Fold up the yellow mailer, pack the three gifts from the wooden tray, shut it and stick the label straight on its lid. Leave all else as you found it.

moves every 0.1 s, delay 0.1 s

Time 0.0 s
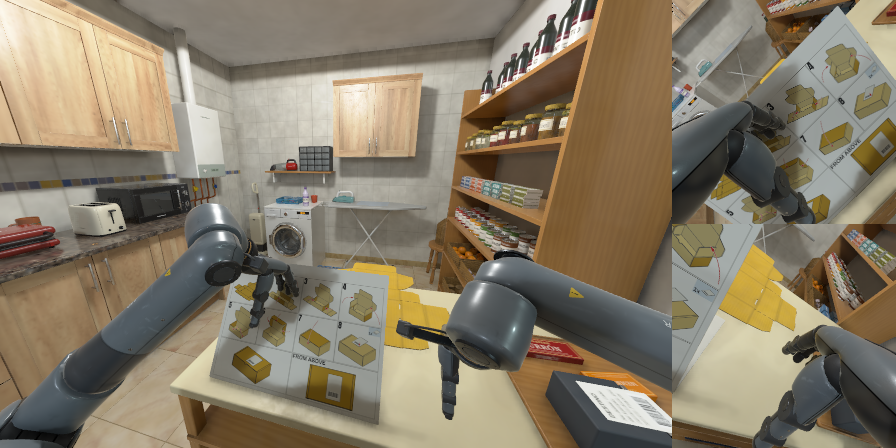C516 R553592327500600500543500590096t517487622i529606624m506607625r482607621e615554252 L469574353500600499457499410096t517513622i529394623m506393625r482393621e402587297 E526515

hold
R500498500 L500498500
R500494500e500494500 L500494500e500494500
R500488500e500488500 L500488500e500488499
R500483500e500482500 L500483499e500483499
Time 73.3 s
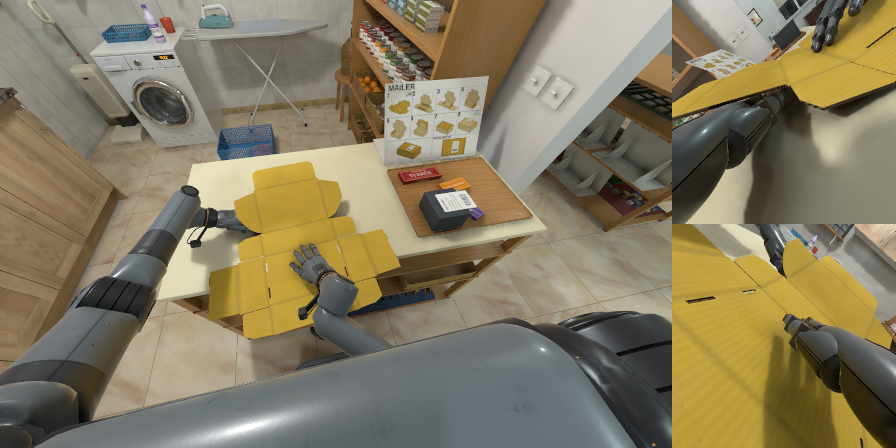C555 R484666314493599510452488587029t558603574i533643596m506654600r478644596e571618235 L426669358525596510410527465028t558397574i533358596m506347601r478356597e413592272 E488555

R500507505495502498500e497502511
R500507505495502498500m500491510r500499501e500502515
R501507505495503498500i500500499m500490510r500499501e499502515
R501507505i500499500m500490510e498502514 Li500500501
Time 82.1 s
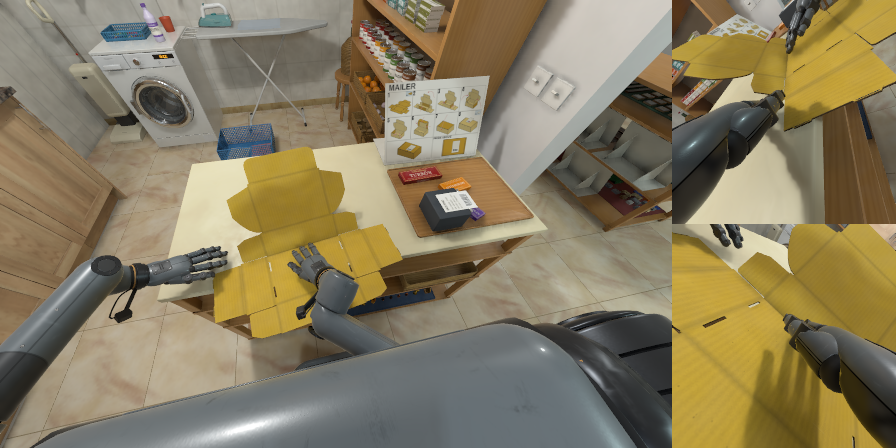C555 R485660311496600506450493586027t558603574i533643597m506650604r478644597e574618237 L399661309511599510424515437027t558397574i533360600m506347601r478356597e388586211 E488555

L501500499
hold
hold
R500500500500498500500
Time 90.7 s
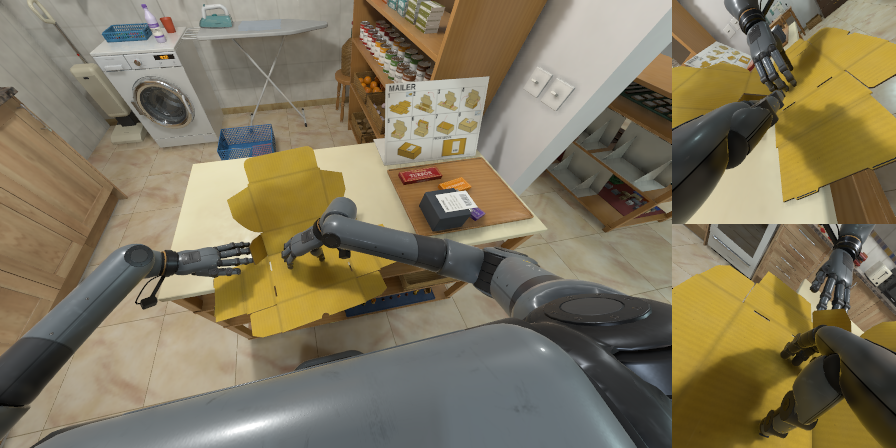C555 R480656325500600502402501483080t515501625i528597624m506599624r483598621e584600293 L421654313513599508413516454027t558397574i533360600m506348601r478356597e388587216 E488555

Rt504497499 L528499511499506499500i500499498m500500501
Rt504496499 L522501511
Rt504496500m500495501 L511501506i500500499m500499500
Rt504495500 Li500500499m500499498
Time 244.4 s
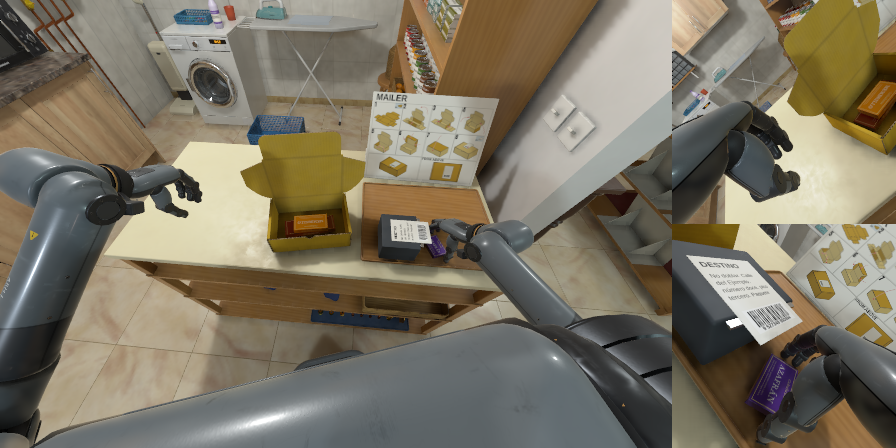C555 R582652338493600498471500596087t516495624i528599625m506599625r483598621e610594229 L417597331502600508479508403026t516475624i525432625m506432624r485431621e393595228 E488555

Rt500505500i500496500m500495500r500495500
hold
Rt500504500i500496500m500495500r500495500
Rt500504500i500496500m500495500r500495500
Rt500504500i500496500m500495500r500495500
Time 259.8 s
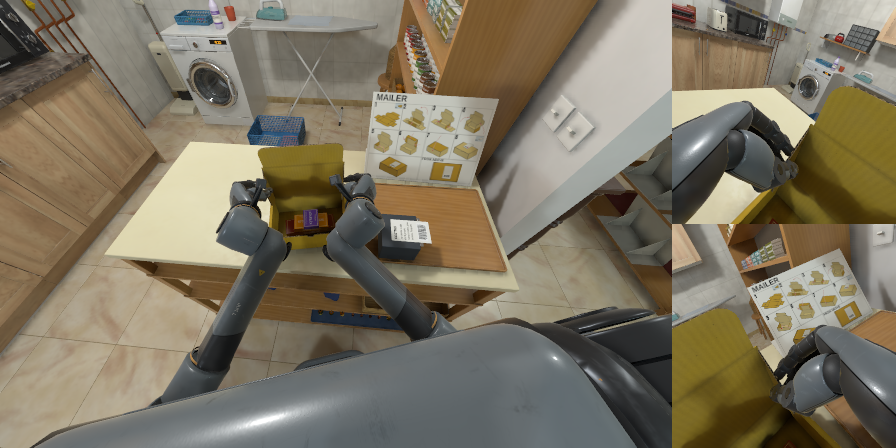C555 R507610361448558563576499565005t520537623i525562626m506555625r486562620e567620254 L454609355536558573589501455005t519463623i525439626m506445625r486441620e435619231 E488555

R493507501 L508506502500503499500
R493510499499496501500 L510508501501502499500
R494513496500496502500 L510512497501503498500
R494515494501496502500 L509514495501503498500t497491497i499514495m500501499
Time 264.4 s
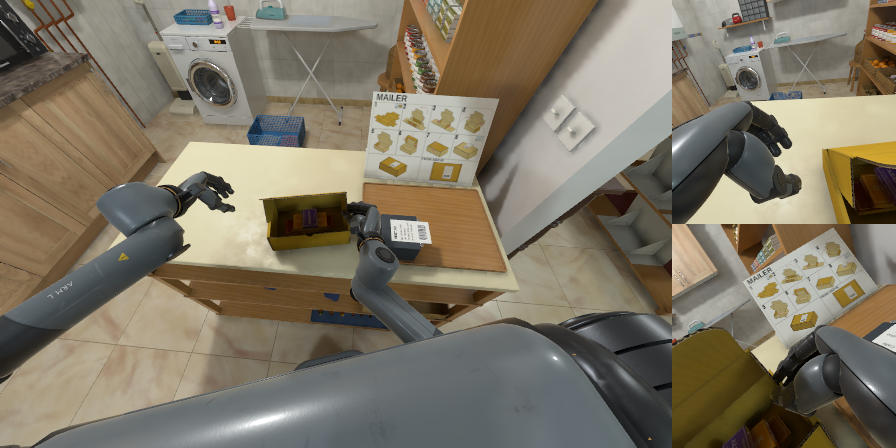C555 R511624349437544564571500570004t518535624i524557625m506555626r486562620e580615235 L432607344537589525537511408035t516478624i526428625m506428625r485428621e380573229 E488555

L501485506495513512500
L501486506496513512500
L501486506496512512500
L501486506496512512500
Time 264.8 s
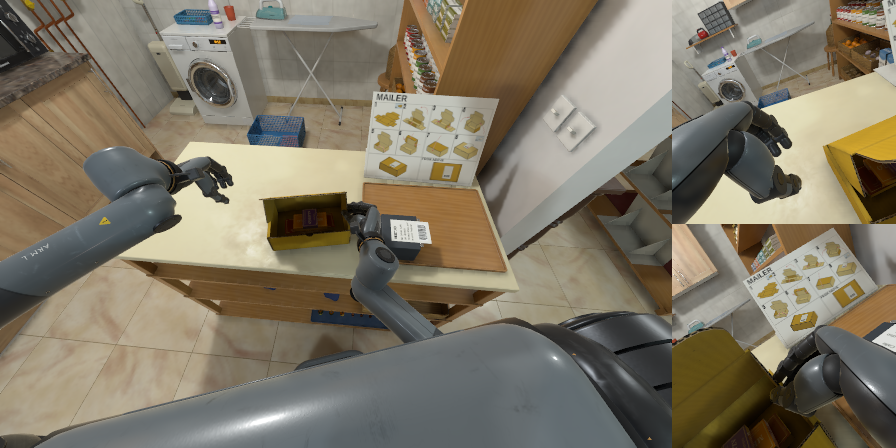C555 R511624349437544564571500570004t518535624i524557625m506555626r486562620e580615234 L432600346523596513516509402035t516478624i526428625m506428625r485428621e378564237 E488555

L502487506496513512500
L505487506496511511500
L510488505496507510500
L522491505497500507500
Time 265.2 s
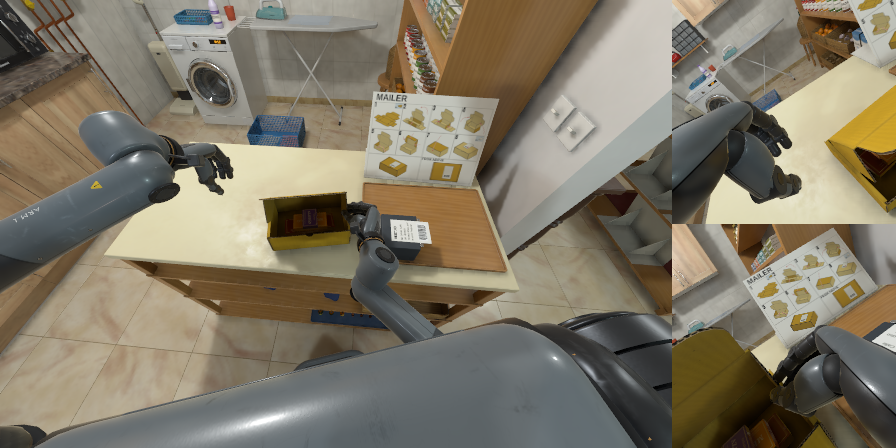C555 R511624349437544564571500570004t518535624i524557625m506555626r486562620e580615235 L433595348507600503496504400035t516478624i526428625m506428625r485428621e379559246 E488555

L534495505499493504500
L544497504500489501500e520510537
L549499503501488500500e524509539
L552500503502491500500
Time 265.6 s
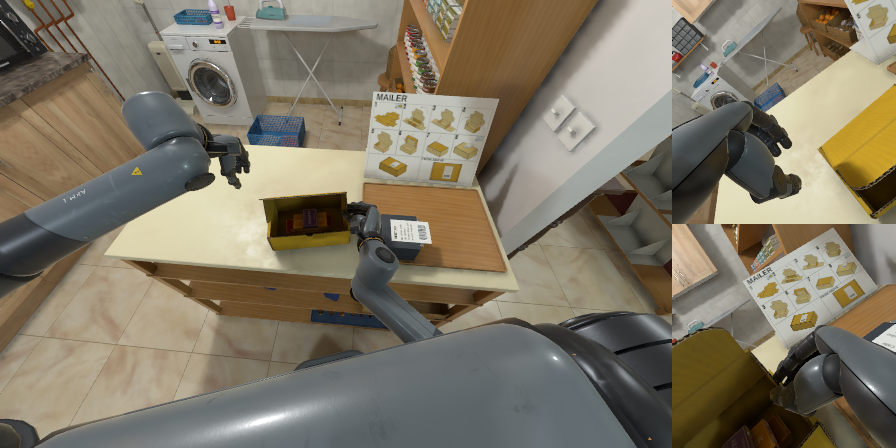C555 R511624349437544564571500570004t518535624i524557625m506555626r486562620e580615235 L446592350500600500504500400035t516478624i526428625m506428625r485428621e385562260 E488555

L553502502502496500500
L553502502503499500500
L551502501503500500500
L546504499503500500500
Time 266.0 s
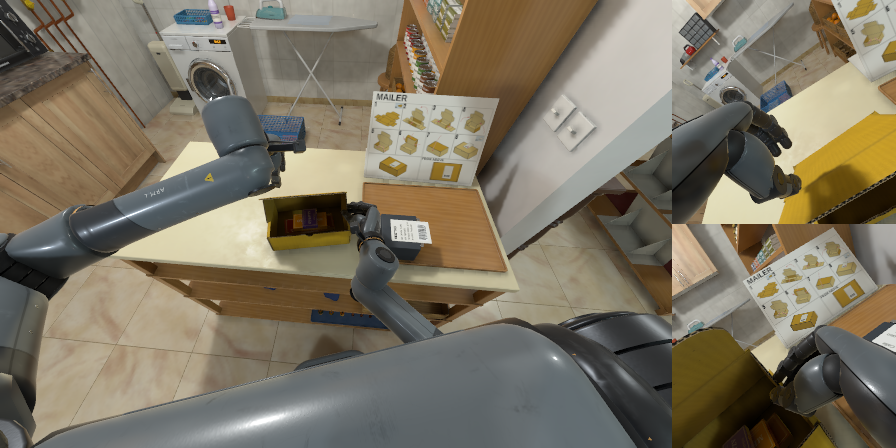C555 R511624349437544564571500570004t518535624i524557625m506555626r486562620e580615235 L469592352499600504512504401035t516478624i526428625m506428625r485428621e398566276 E488555

L537505497504500500500e523503517
Rt501511497i499488496 L523507494505500500500
L511509492505500500500
L504506494503501500500
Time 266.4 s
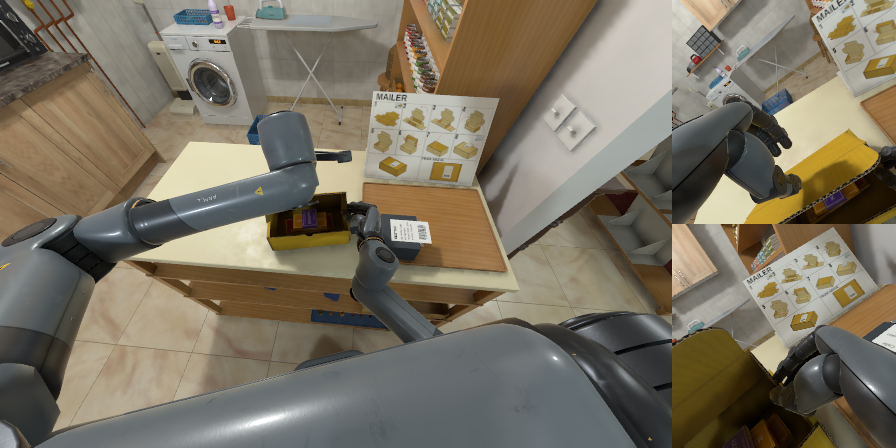C555 R510624349437544564571500570004t518535624i524557625m506555626r486562620e580615234 L485594351499600510512510401035t516478624i526428625m506428625r485428621e407568284 E488555

hold
hold
R499500501t501509497i499492497m500499499 Lt501501500
R499499501t500503499i500497499m500500499
R499498501t500499500i500501500m500501500r500501500
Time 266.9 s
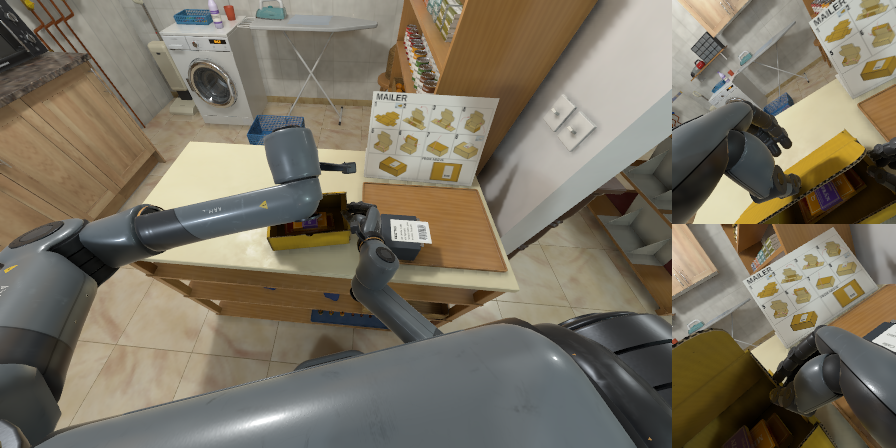C555 R511624349437544564571500570004t517535624i524557625m506555626r486562620e580615235 L487596350498599512511512401034t516478624i526428625m506428625r485428621e408569284 E488555

R499498501t500499500i500501500m500502501r500502500
R499498501t500498500i500502500m500503501r500503500
R499497501t500498500i500502500m500503500r500503500 Lt500502500
R500497500t500495500i501506500m500507500r499506500
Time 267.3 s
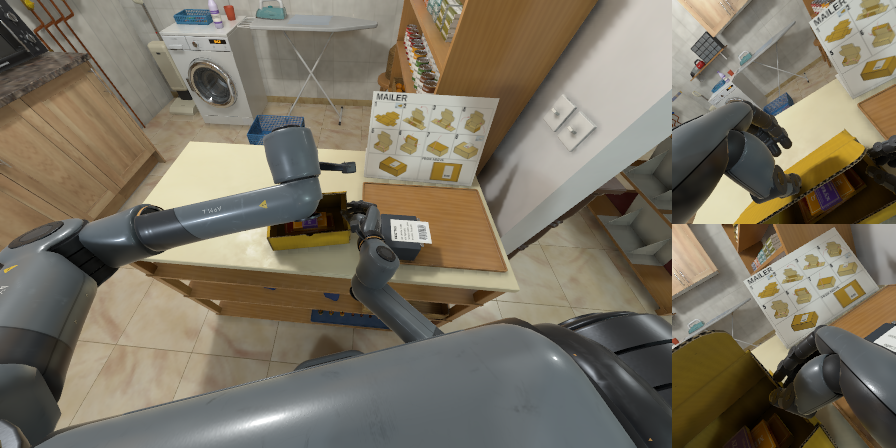C555 R511624350436544564571500571008t517533624i525558625m506556626r486564620e580615235 L487596350499599512511512401034t517478624i526428625m506428625r485428621e408569284 E488555

R501498497t500491499i501512499m500512499r499511501
R503499490t500494499i501510499m500510499r499508501
R505499485i500504500r500503500
R510499484499498498500m500501500r500498500e514491488
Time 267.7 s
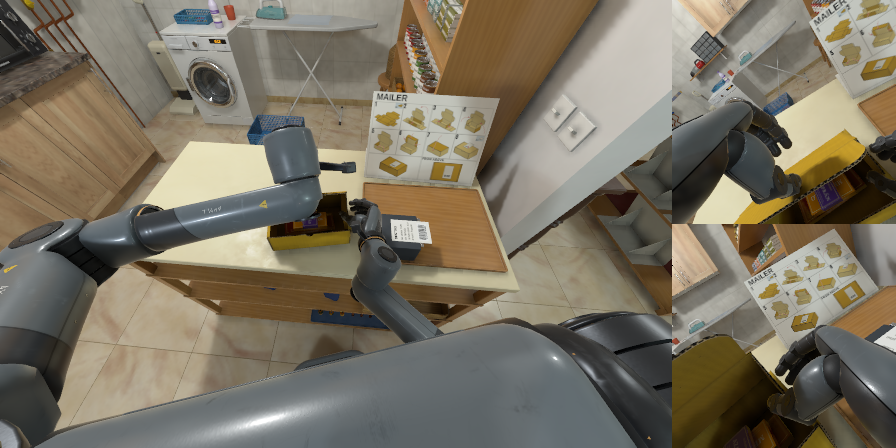C555 R511623348436544563571500571026t517525623i526569625m506567625r485573621e581615233 L487596350499599512511512401034t517478624i526428625m506428625r485428621e408569284 E488555

R515499486497496496500r500497500e523487492 Lt500502500
R524501492495493493500r500496500e533483498
R531501497494490491500e543477505 Lt499502500
R534500499492488490500r500498500e549470511
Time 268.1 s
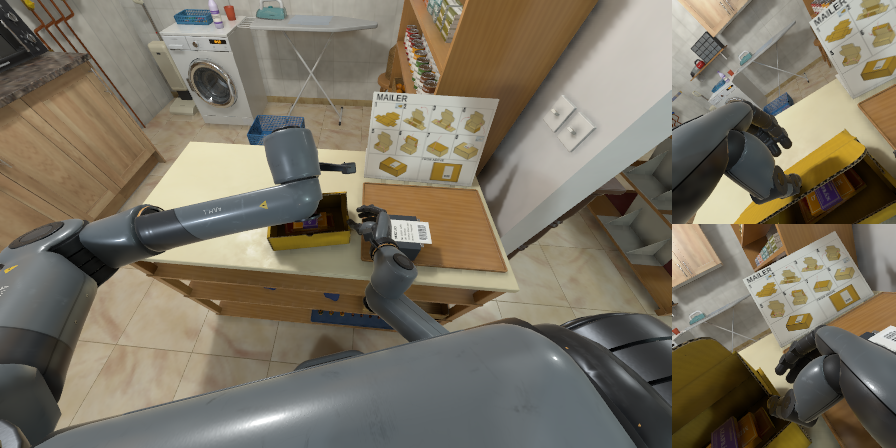C555 R518623342436550557566499575027t517525623i525569625m506568625r485571621e591610230 L487596350499599512511512401034t517478623i526428625m506428625r485428621e408570284 E488555

R534500500492488489500e549463515 Lt499502500
R531500500493488489500
R526500500495487490500
R518500499498485490500
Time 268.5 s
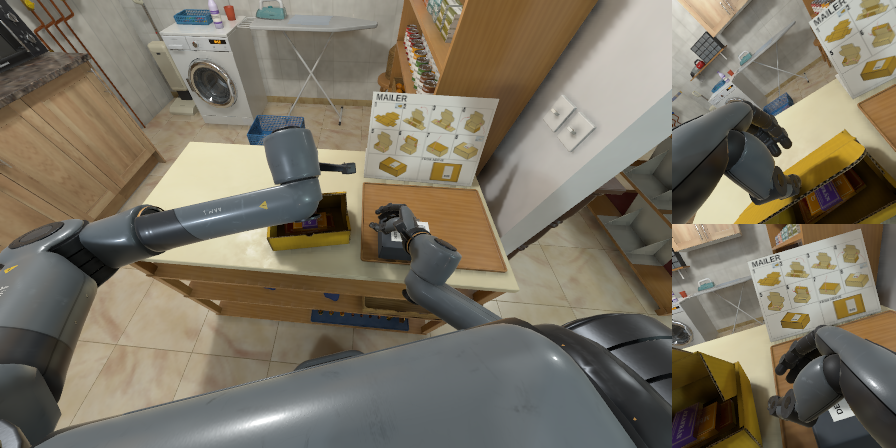C555 R533624341436566539551499586027t517525623i525569625m506568625r485569621e612594235 L487596350499599512511512401035t516479623i526428625m506428625r485428621e407570283 E488555

R512499498501484491500
R508500498502484492500
R506501498502484493500
R504500498503483493500
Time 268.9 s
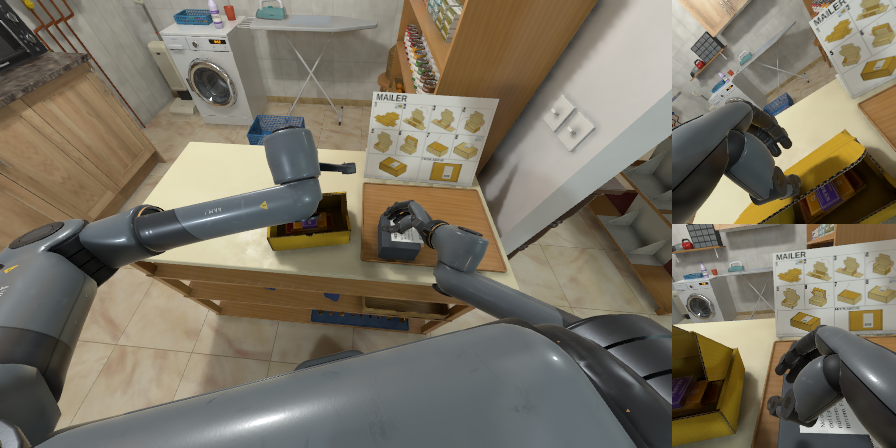C555 R539625340438575524529493596027t517525623i525569625m506568625r485569621e623578241 L487596350499599512511512401035t517478623i526428625m506428625r485428621e408570284 E488555

R504500498503483493500
R505500498503484493500 Lt500502501
R505500498503484493500
R504500497503483493500
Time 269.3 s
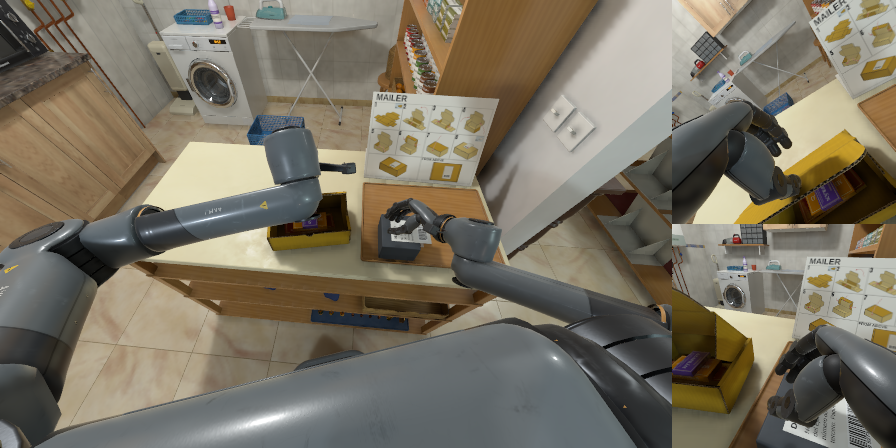C555 R542625339442581512502487599027t517525623i525569625m506568625r485569621e628564247 L487596350499599512511512401035t517479623i526428625m506428625r485428621e408570284 E488555

R504500497503483493500
R504500498503483493500
R505500498503483493500
R504500497503483493500
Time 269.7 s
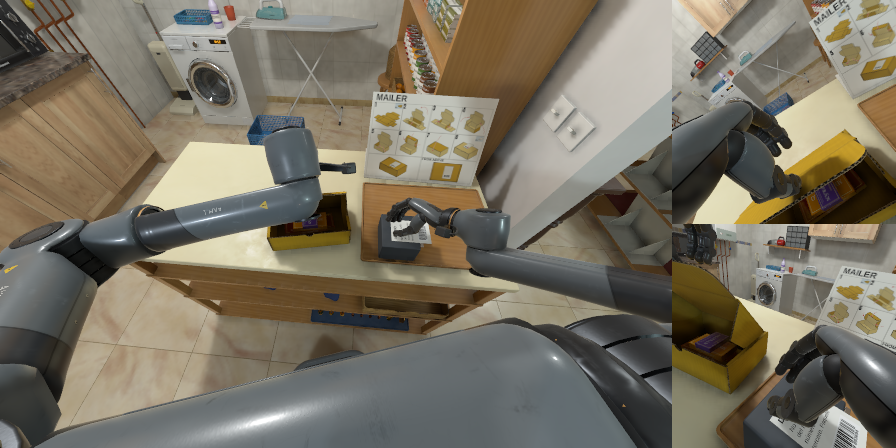C555 R544625338449586501475484596027t517525623i525569625m506568625r485569621e629552255 L487596350499599512511512401035t517478624i526428625m506428625r485428621e408570284 E488555

R504501497503483493500
R504501497503484493500 Lt501502500
R504500498503483493500
R504500498503483493500
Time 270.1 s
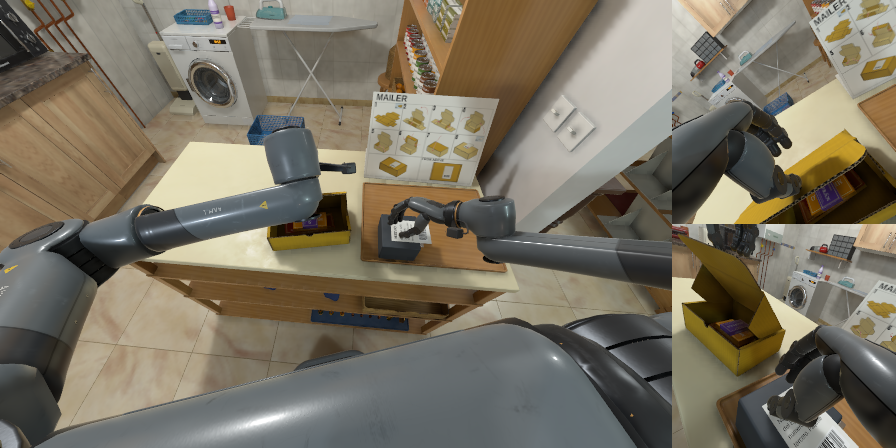C555 R546626336459591494450483585027t517525623i525569625m506568625r485569621e628541262 L487596350499599512511512401035t517479624i526428625m506428625r485428621e408570284 E488555

R504500497503483493500e496489512
R504500497503484493500e497495509 Lt500502500
R505500496503484493500
R505500496503483493500
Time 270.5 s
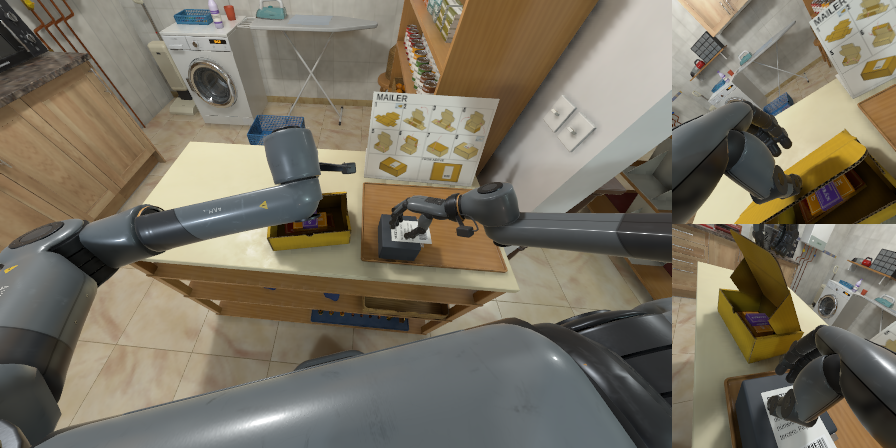C555 R548626335472595490428486568027t517525623i525569625m506568625r485569621e626536268 L487596350499599512511512401035t517479624i526428625m506428625r485428621e408570284 E488555

R505501497502483493500
R504501497502483493500
R504500496503483493500
R504500496503483493500 Lt499501500
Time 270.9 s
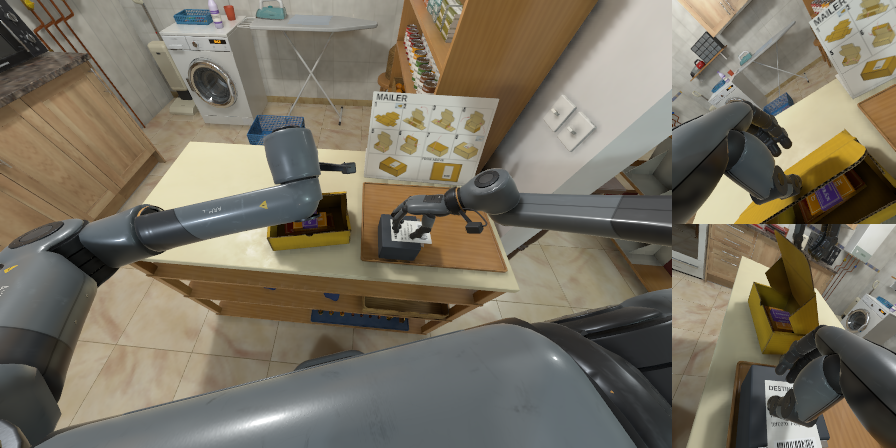C555 R551626334485598488412492547027t517525623i525569625m506568625r485569621e625537271 L487596350499599512511512401035t517479624i526428625m506428625r485428621e408569284 E488555

R504500496503483493500
R504501496503483493500
R503501497502485493500
R502500498501491496500
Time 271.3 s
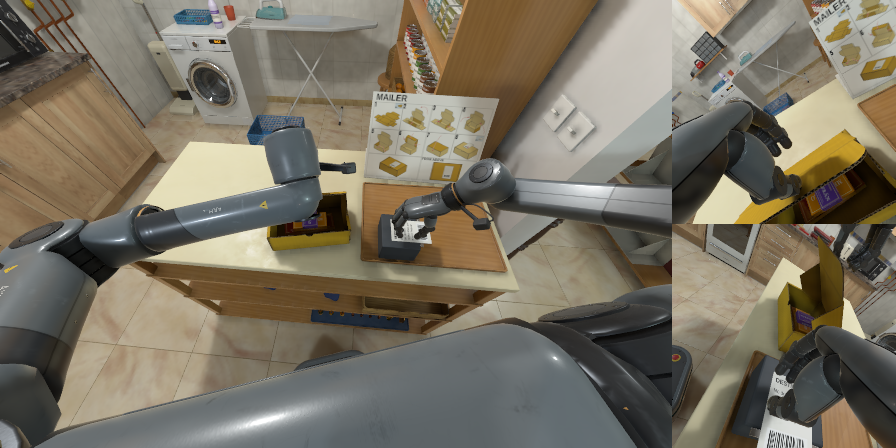C555 R553627332498600491402500522027t517525623i525569625m506568625r485569621e625539273 L487596350499599512511512401035t517479624i526428625m506428625r485428621e408569284 E488555

hold
Lt500501500
R500499500500500500500
Rt500501500
R499500500t515507501i501510501m500505501r500501500
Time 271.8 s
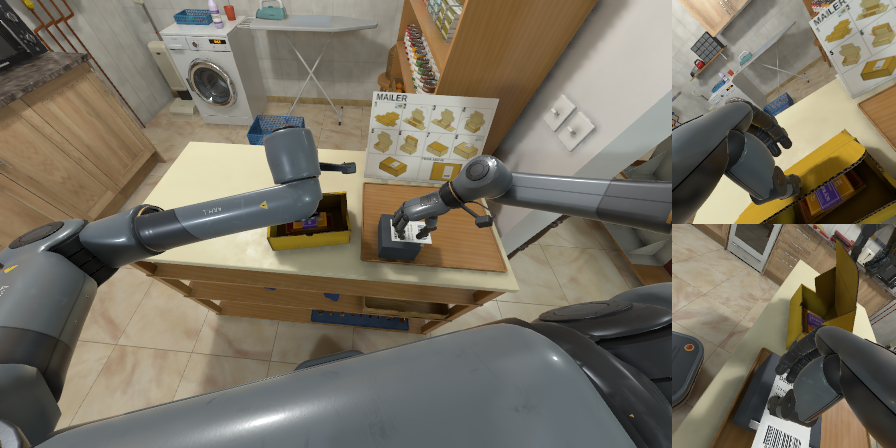C555 R554627332502600492401503514027t517525623i525569625m506568625r485569621e624540274 L487596350499599512511512401035t517479623i526428625m506428625r485428621e408570284 E488555

Rt539524493i503533498m500525504r499512502
Rt549542478i506557485m500557496r496539499
Rt535555463i506556475m500568482r495555490
Rt502556458i504537476m500555473r494559474
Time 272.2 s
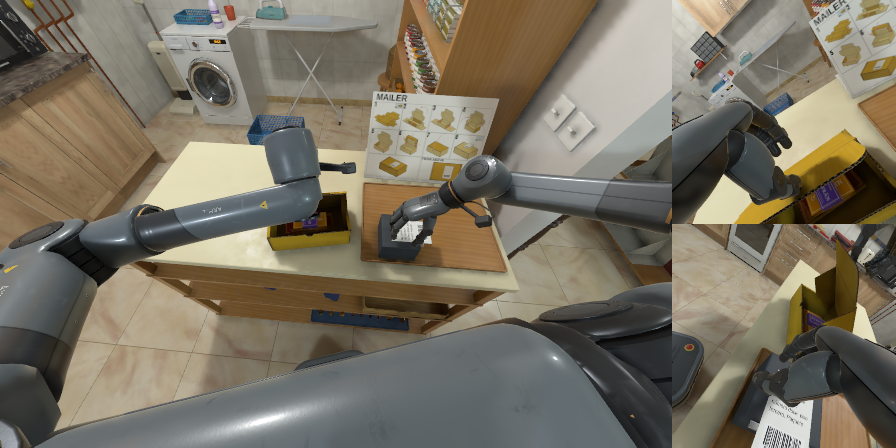C555 R553627332502600492401503514037t556546617i529603623m506597629r484585623e624540274 L487596350499599512511512401035t517479623i526428625m506428625r485428621e408569284 E488555

Rt489537472i502518485r496537477
Rt488517488i501508492m500511489
Rt496504497r499505495
R498502500t496503498m500501499
